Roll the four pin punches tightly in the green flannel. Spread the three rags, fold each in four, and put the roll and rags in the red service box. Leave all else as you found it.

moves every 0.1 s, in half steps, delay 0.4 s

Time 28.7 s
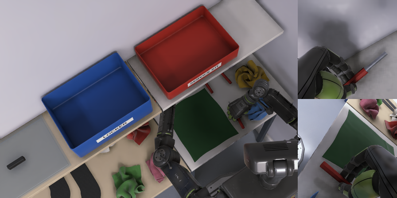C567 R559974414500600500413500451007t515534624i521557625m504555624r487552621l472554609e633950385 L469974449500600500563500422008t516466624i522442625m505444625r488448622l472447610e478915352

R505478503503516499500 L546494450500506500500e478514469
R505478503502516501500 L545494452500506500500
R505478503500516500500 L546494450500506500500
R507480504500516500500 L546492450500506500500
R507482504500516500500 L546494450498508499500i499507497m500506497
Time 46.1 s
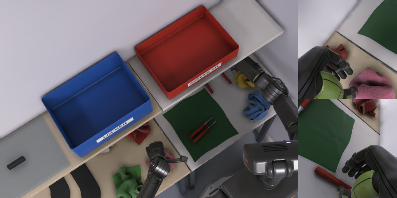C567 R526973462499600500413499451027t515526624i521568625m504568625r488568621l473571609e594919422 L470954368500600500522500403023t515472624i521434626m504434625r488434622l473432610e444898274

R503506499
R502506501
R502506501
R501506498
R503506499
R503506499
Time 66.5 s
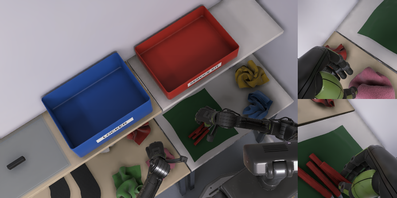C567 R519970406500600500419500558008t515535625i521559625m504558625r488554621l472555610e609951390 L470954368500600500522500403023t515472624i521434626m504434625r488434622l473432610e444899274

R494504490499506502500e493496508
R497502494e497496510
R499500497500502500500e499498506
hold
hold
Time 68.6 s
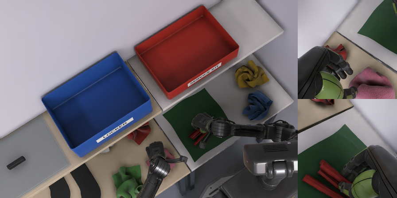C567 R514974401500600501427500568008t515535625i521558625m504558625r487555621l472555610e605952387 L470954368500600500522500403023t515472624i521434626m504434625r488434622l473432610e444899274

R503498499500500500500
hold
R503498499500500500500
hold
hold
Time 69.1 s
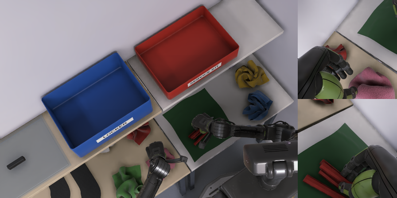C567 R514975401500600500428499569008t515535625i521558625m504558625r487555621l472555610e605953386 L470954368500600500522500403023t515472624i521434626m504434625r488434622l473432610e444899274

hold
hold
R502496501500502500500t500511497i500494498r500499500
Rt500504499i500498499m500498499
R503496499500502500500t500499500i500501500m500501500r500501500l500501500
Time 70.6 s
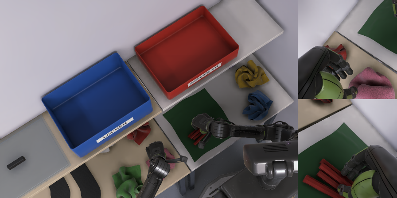C567 R514975401500600500429500570017t515530625i521562625m504563625r487563621l472565610e604953386 L470954368500600500522500403023t515472624i521434626m504434625r488434622l473432610e444899274

R500490496500504500500l501504499
R501494494500506500500l500503499
R501494494500506500500
R501494494500504500500
R501496494499504502500
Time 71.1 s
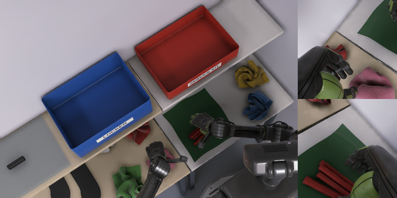C567 R514973400500600500430500572067t515506625i521588625m504588625r487588622l473588610e603953386 L470954368500600500522500403023t515472624i521434626m504434625r488434622l473432610e444899274

R501496494499506502500
R501496494500506500500
R501498494500506500500
R501498494500506500500
hold
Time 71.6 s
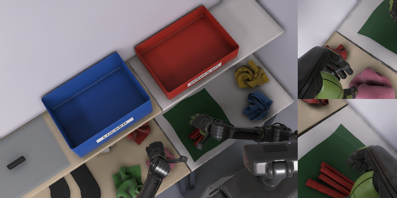C567 R514972399499600499434500575069t515505625i521588625m504589625r487589622l473588609e602953384 L470954368500600500522500403023t515472624i521434626m504434625r488434622l473432610e444899274

hold
hold
R503502499
R503506499
R503508499500502500500
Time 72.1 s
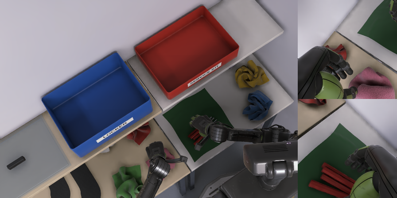C567 R514972398499600500437500578069t515505625i521588625m504589625r487589622l473588609e600954383 L470954368500600500522500403023t515472624i521434626m504434625r488434622l473432610e444899274

R503508499
R503510499
R503510499
R503510499
R504510497501502498500
R504510497
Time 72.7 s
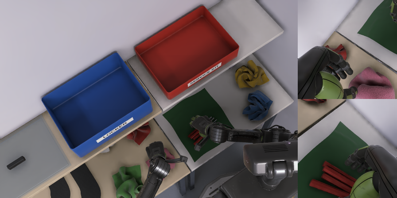C567 R514974398500600500438500578069t515505625i521588625m504589625r487589622l473588609e601954382 L470954368500600500522500403023t515472624i521434626m504434625r488434622l473432610e444899274

R503508499
hold
R503500499
hold
hold
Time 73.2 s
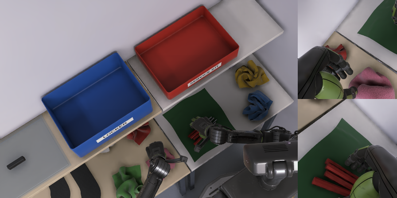C567 R514977397501600500439500579069t515505625i521588625m504589625r487589622l473588609e601954381 L470954368500600500522500403023t515472624i521434626m504434625r488434622l473432610e444899274

Rt500502500i500496500m500496500r500497500l499500500
R503498499500502500500t500510500i500488500m500488500r500488500l500491500
Rt500510500i500488500m500488500
R503498499499502502500t500510500i500488500m500488500r500488500l500493499
R503498499499502502500t500510500i500503500m500502500r500495500l500493499
R503498499500504500500t500500499i499500500m500501500r500499500l500495500
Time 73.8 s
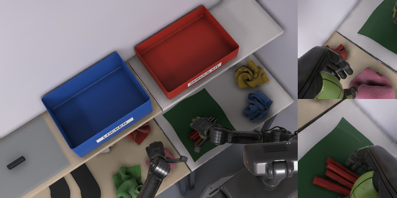C567 R514978397501600500439500579066t515506625i521586625m504587625r487587622l473587610e602954381 L470954368500600500522500403023t515472624i521434626m504434625r488434622l473432610e444899274

Rt501504499i499498499m500499499r500499500
R503500499502502501500t500503499i500495499
Rt500506499i500494499m500495499l500498500
R503498499500502500500i500495500m500496500r500498499
Rt500506500
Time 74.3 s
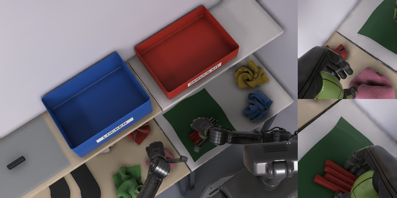C567 R514977397500600500441500581048t515516625i521578626m504579626r487576622l473575609e601955380 L470954368500600500522500403023t515472624i521434626m504434625r488434622l473432610e444899274

R501500498500502500500l500499500
R501500498499504502500t501507500l500499500
R504500497
R504500497500502500500
hold
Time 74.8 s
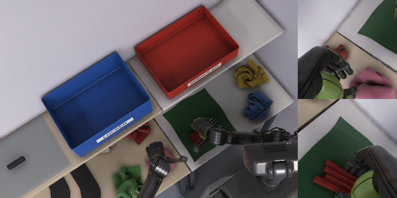C567 R514977397500600500442500582045t515515624i521575625m504576625r487574621l473572610e601955380 L470954368500600500522500403023t515472624i521434626m504434625r488434622l473432610e444899274

R503500499500502500500
hold
Rm500497499
hold
hold
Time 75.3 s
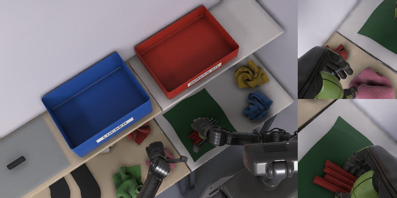C567 R514977397500600500444500583045t515516624i521575625m504576626r487574621l473571610e601955379 L470954368500600500522500403023t515472624i521434626m504434625r488434622l473432610e444899274

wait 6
Rt501505500m500498500
R501498498t500502500i500499500m500499500
Rt500499500i500501500m500501500r500501500l500501500
R503498499t500497500i500503500m500503500r500503500l500503500
R503498499t500495500i500505500m500505500r500506500l500506500
Rt501493500i500508500m500507500r500509500l500513500
Rt501496500m500505500
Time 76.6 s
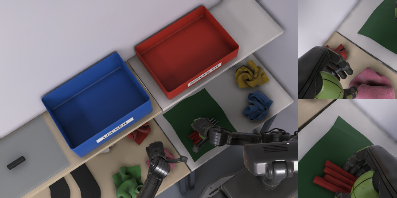C567 R514977397500600500444500583044t515516625i521575625m504576625r487574621l473571610e600955379 L470954368500600500522500403023t515472624i521434626m504434625r488434622l473432610e444899275

hold
R503496499t500507500i500495500m500495500r500495501l500497499 L504498500t500506500i500495500m500495500r500494500l500494500
R503488499i500495500r500495501l500497500 L519500504500498500500t500510500i500491500m500490500r500490500l500490500
R503480499i500495500r500495500l500497500 L539506508500496500500
R506472501500498500500t500501500i500499500m501500500r500497500l500497500 L560510511500494500500i500495500
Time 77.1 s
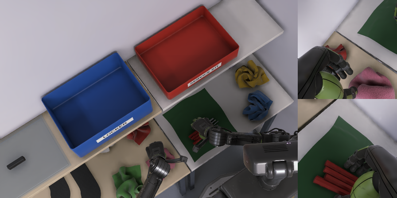C567 R514977397500600500444500583058t515509625i521583625m504583625r487582621l472584610e600955379 L470954368500600500522500403023t515472624i521434626m504434625r488434622l473432610e444899274

R512468502t500505500i500497500m500499500 L575512514500492500500
R526470503500496500500t500502500m500497500 L580514517499492502500
R539478504500494500500t500504500m500498500l500499500e530498517 L578516516499492502500
R553486507500492500500t500500499m501500500e549498518 L572518515500492500500
R565492511500490500500m500499500e565496516 L559518513500494500500
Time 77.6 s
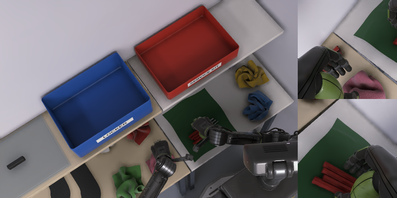C567 R515973397500600500444500583047t515516625i521578625m504578625r487578622l473581610e600955379 L478955370501600501525500403042t515481624i521425626m503424625r488424622l473423610e444904280

R572494511500488500500t500499500m500499500e577492513 L545520509500496500500
R577498511501488498500 L533522507
R576500512500488500500 L523524504500498500500
R569502511500490500500 L517526503
R557506509500492500500 L517526503500498500500
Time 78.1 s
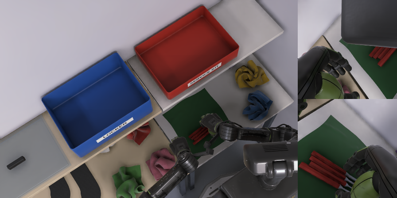C567 R524969399500600500440500580042t515519624i521576626m504577625r487577622l473578609e610954383 L496960374500600500531500405043t515482624i521425626m503424625r488424622l473422610e449919297

R543510506500492500500 L517524503500498500500
R530516503 L515526502
R517522503500498500500 L513524501500498500500e511512509
R506520501 L511520501e509510509
R503514499 L508512502502498501500e506508506
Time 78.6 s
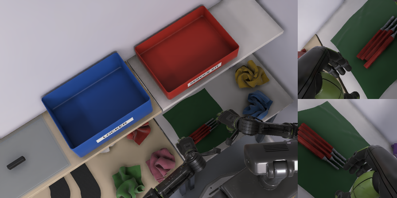C567 R545969402500600500431500573043t515518624i521576626m504576625r487577622l473578609e633949385 L503967376500600500534500406043t515482624i521425626m503424625r488424622l473422610e454926301

R501508498 L505506498
hold
hold
hold
hold
